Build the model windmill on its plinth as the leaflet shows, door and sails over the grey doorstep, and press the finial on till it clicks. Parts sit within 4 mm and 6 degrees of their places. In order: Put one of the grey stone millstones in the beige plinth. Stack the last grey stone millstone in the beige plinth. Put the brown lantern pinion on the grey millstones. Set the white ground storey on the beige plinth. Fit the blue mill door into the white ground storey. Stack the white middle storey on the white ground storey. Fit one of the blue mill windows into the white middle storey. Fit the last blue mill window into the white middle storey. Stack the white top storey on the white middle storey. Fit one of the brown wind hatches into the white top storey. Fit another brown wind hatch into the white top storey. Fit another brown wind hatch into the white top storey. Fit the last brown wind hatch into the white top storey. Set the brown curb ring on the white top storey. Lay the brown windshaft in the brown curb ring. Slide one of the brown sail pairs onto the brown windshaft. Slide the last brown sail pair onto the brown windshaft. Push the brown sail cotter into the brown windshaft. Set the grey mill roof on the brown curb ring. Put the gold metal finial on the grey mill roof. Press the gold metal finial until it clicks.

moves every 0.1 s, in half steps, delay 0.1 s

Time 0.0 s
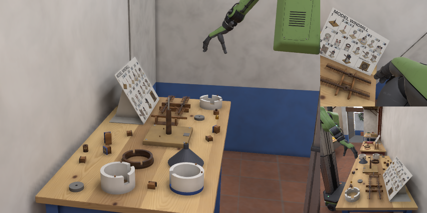C519 R572620816500600500410500544096t515488623i521606624m504606625r487607622e636521775

hold
E489493
E464475
E433454
E410438
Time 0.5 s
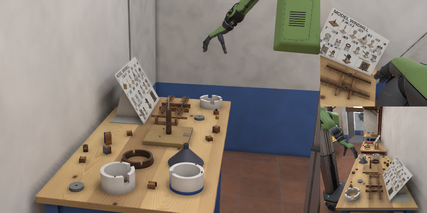C519 R572620816500600500410500544096t515488623i521606624m504606625r487607622e636521775

E406436
E425449
hold
hold
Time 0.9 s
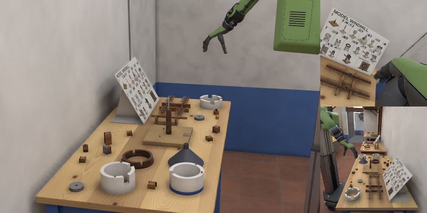C519 R572620816500600500410500544096t515488623i521606624m504606625r487607622e636521775

hold
hold
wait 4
Ri501500500r500494501
Ri502500500m501500500r500467498
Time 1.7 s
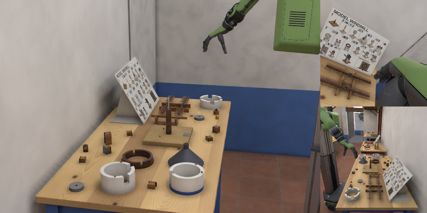C519 R572620816500600500410500544096t515488623i521606624m504606625r487607622e636521775

Rm502500500r502438474
Rm502500500r502444453
Ri501500500r504470450
Rr502493472
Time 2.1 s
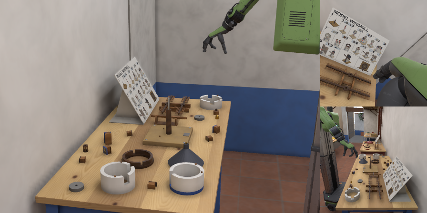C519 R572620816500600500410500544096t515488623i523606624m506606625r489547598e636521775

hold
Rr500500495
B501500503
B503500514
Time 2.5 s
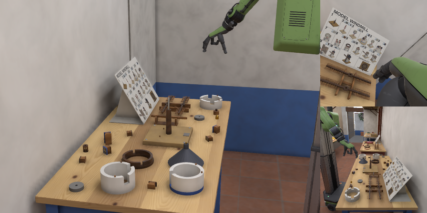C519 R572620816500600500410500544096t515488623i524605624m506606625r491540569e636521775

B507500530
R494500498 B511500545
B515501557
R490502497 B517501566
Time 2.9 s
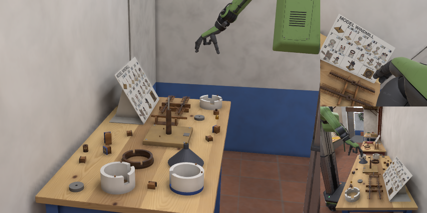C519 R558620811499600500407500537096t515488623i524605624m506606625r490540566e624521776

B517501570
B517501569
B516501565
B514501556
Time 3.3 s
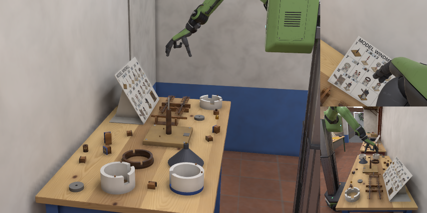C519 R518620793500600500402500518096t515488623i524605624m506606625r490540566e591521772

B511501544
R504498502 B508500529
B503500513
R508498504
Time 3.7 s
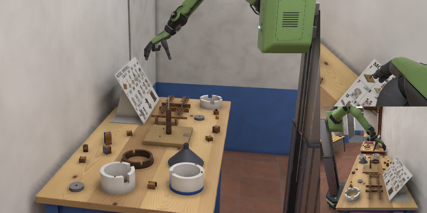C519 R495620776500600500400500504096t515488623i524605624m506606625r490540566e570521766

hold
hold
hold
hold
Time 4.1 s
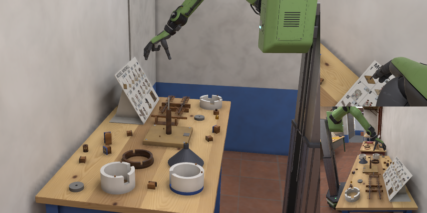C519 R496620776500600500400500504096t515488623i524605624m506606625r490540566e570521766

hold
hold
hold
R514510510500502500500t500507501i500489501m500493500
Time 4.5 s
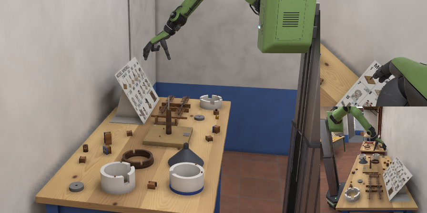C519 R495620776500600500400500504096t515488623i524605624m506606625r490540566e570521766

R529524522498506501500t500512501i500486501m500488500
R546538534497508499500t500508501i500494500m500488500
R559548543497510499500t500506500i500496500m500495500
R569554543497512499500t500501500i500499500
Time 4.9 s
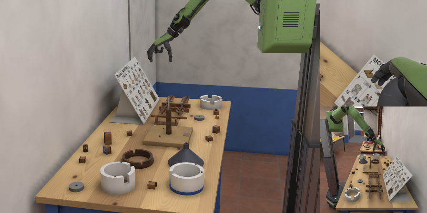C519 R501625781500600499400500507082t515498624i524593625m506596625r490540566e574524769

R571554540499512498500t500508501i500495501m500498500r500500499
R572554534499512498500t500503500i500499500r499500500
R573554531499512498500t500507501i500498500m500497500r500500499
R575554527499512498500t500498500i500502500m501500500r500500501
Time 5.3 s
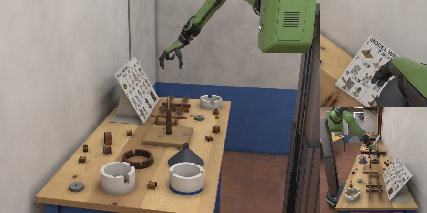C519 R516636790500600497401501516074t515503625i524591626m506593625r490540566e586534776

R576554525499512498500t500498500i500501500m500499500
R580556520499512496500
R579554515499512496500
R571548511499512496500
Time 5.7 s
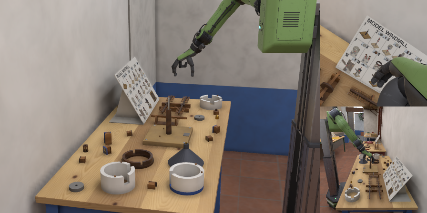C519 R532648796502600496403502525075t515502625i524592626m506592625r490540566e598543779

R564542506498510497500
R550532503499508498500
R534522501
R517510501501502497500
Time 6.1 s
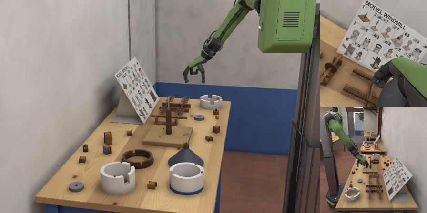C519 R546658798503600495405505532075t515502625i524592626m506592625r490540566e609550780

hold
hold
hold
hold
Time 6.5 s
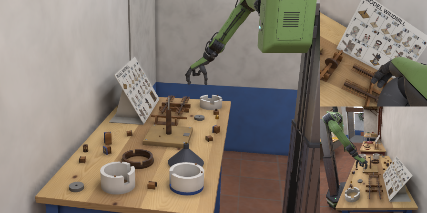C519 R548659798504600495406506533075t515502625i524592626m506592625r490540566e609550780

hold
R500502500
R499512498e503514501
R499524498e503526501
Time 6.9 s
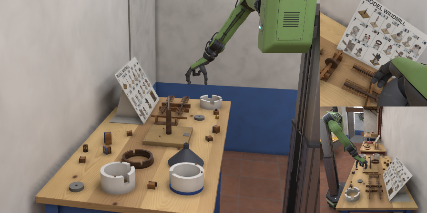C519 R548659798504600495406506533075t515502625i524592626m506592625r490540566e609550780

R500536500e503538501
R500546500e504544499
R498556501e509552499
R497554499e509550499
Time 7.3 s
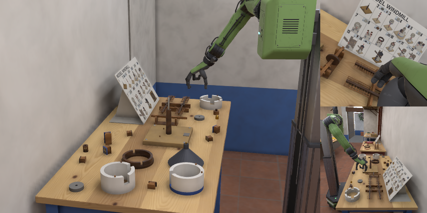C519 R549666798504600495406506533075t515502625i524592626m506592625r490540566e610558780

R496554501e504548499
R496554501e504548499
R494552502e503546501
R494554502e503546501
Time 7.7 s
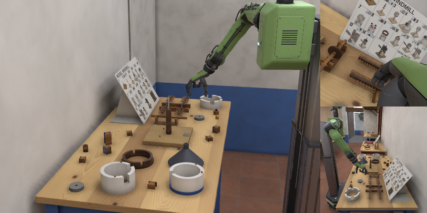C519 R549677798504600496406505533075t515502625i524592626m506592625r490540566e611569780

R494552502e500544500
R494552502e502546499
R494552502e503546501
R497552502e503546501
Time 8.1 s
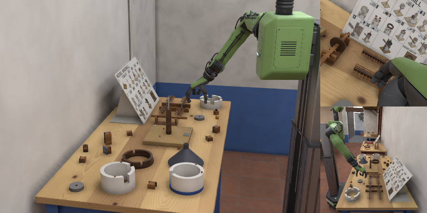C519 R549687798504600496406505533075t515502625i524592626m506592625r490540566e611578780

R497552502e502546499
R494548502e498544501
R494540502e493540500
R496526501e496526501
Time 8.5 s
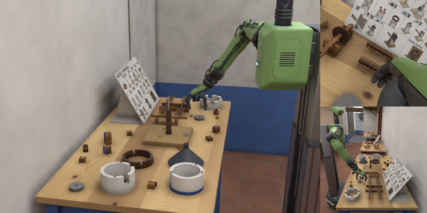C519 R549697798504600495406505533075t515502625i524592626m506592625r490540566e610588780

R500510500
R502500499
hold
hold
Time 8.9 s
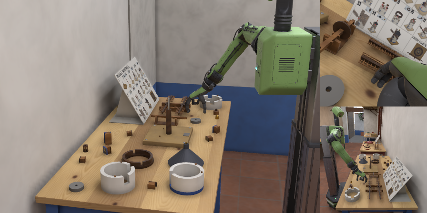C519 R548700798504600495406506533075t515502625i524592626m506592625r490540566e609591780

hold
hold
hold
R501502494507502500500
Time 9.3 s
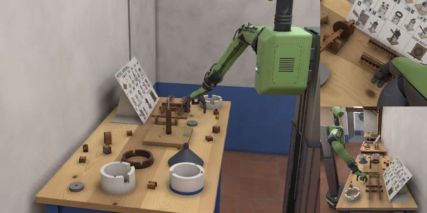C519 R548700798504600495406506533075t515502625i524592626m506592625r490540566e609591780

R501506487514506500500
R500506471521510499500
R502500456522514500500
R494492432513516506500
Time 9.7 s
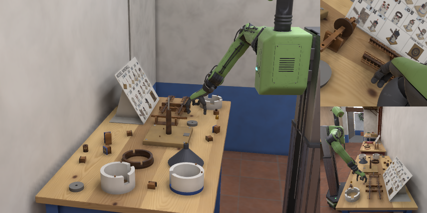C519 R548701795505600504407503537075t515502625i524592626m506592625r490540566e610592780

R485484414500518512500
R469476415489516519500
R455468427481512522500
R442454447485508521500
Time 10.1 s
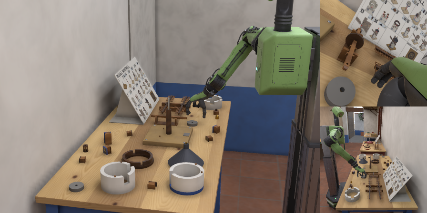C519 R545698779497600506413495549075t515502625i524592626m506591625r490540566e616597779

R437444465495502518500
R449440476510496508500
R470444479525492498500
R495452463530488490500
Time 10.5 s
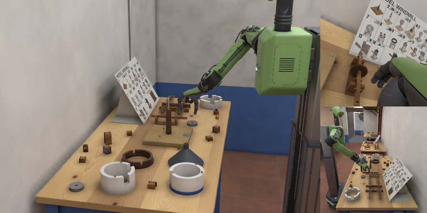C519 R533687770486599503415486551075t515502625i524592626m506591625r490540566e611593780

R515460442526484488500
R532470424520482487500
R542476418511482488500
R544482421504484488500
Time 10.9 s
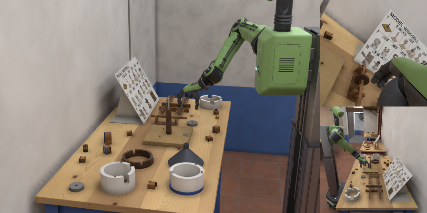C519 R535678759492598521409484538075t515502625i524592626m506591625r490540566e602585779

R541486431500486488500
R532490446497490492500
R522494464497494495500
R512498482
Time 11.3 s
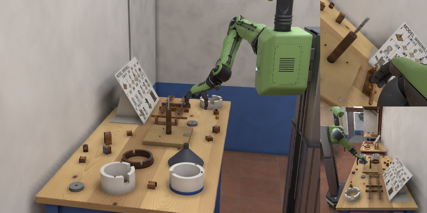C519 R544674745496598521405490529075t515502625i524592626m506591625r490540566e598583779

R504500495499498498500
hold
hold
B501500499
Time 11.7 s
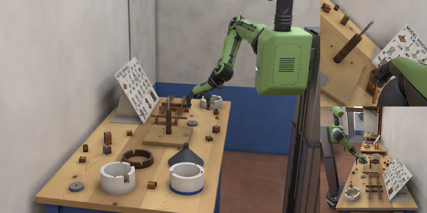C519 R546674743497598521404492527075t515502625i524592626m506591625r490540566e597582779

B509500494
B524500484
B539499474
R491504501 B549499467
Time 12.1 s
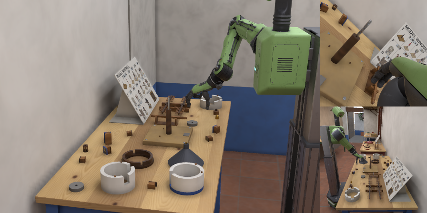C519 R544673744497598521405491529075t515502625i524592626m506591625r490540566e595582780

B551498466
B547499469
B535499477
B519500487
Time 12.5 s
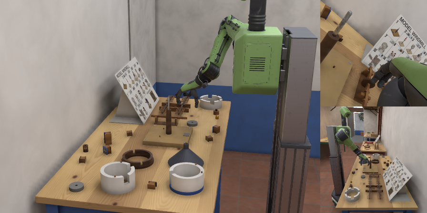C519 R531674754500598521408492538075t515502625i524592626m506591625r490540566e587583784

hold
hold
hold
hold
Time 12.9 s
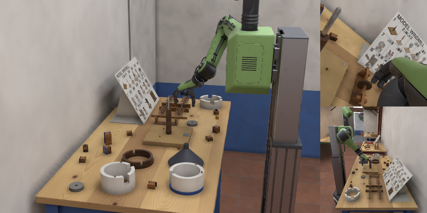C519 R530674756500598521409492540075t515502625i524592626m506591625r490540566e586583785

hold
hold
R502498499
hold
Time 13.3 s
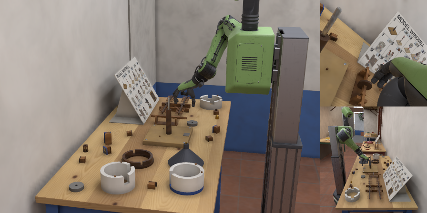C519 R529674756500598521409492540075t515502625i524592626m506591625r490540566e586583785

hold
hold
R507500508506504498500
R517502517510506494500
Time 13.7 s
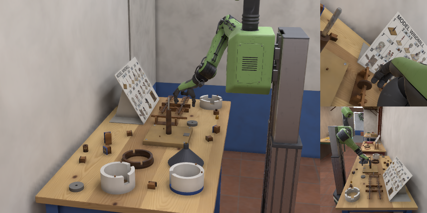C519 R530674756500598521409492540075t515502625i524592626m506591625r490540566e586583785

R527518524512510489500
R536538532508512488500
R533560538497508487500
R528574542485506489500
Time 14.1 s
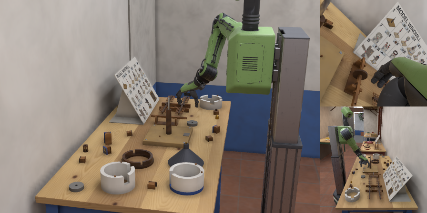C519 R535677762508596528411494545075t515502625i524592626m506591625r490540566e578580784

R523572538478500496500
R509564529474494504500
R497550518478488511500
R489536509485484513500
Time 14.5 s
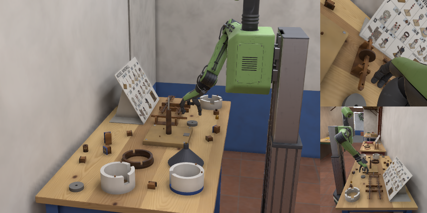C519 R539693769512598513411504546075t515502625i524592626m506591625r490540566e594589785

R487526503492486512500
R490518501495490510500
R494510500
hold
